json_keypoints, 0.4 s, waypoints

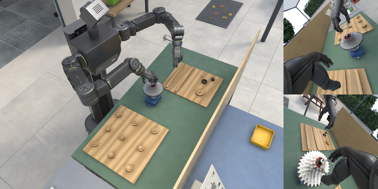R 436 68 211, 1 0 -100, 66 75 1, 49, tips 13 9 105, 20 70 105, 5 70 106, -8 34 51, -18 34 47. L 453 297 213, 1 1 -100, -67 74 0, 49, tips 13 -9 105, 20 -70 106, 5 -70 105, -9 -34 55, -18 -33 50. Base. Camera 1067 -626 1259, -45 44 -78, 74 67 -4
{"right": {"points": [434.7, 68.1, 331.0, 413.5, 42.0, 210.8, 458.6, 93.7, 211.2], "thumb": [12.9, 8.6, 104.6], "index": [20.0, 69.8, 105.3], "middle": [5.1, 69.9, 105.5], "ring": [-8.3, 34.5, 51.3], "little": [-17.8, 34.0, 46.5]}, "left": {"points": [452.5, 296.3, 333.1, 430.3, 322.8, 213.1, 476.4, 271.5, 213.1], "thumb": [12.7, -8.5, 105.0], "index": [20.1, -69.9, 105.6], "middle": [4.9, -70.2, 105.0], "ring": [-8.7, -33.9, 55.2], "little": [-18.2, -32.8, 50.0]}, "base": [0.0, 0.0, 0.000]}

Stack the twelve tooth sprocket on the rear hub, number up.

{"right": {"points": [437.7, 97.5, 302.0, 422.2, 77.9, 181.5, 457.6, 118.9, 182.5], "thumb": [12.4, 12.8, 104.5], "index": [19.8, 67.3, 105.3], "middle": [5.1, 67.5, 105.3], "ring": [-8.3, 34.6, 51.0], "little": [-17.0, 33.7, 46.7]}, "left": {"points": [452.4, 296.3, 333.1, 430.2, 322.7, 213.1, 476.3, 271.4, 213.1], "thumb": [12.8, -8.1, 105.0], "index": [20.1, -70.5, 105.6], "ring": [-8.7, -33.8, 55.2], "little": [-18.0, -32.8, 50.1]}}
